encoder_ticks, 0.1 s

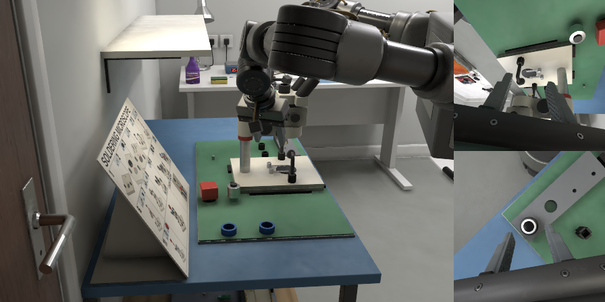R joints 104 28 -133 70 -74 39 -43, 542 -353 863, -34 6 -94, 18 98 0, 47. L joints 108 37 -106 111 -51 24 71, 487 124 975, -9 -50 -86, 98 -18 0, 52. Torso joints 678. Camera 304 1162 1360, 25 -89 -37, -96 -27 -1
3229,2362,534,2846,1210,2494,1559,47,3279,2471,837,3309,1469,2321,2858,52,678

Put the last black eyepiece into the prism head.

3225,2366,538,2853,1215,2485,1566,47,3279,2471,837,3309,1469,2321,2858,52,678
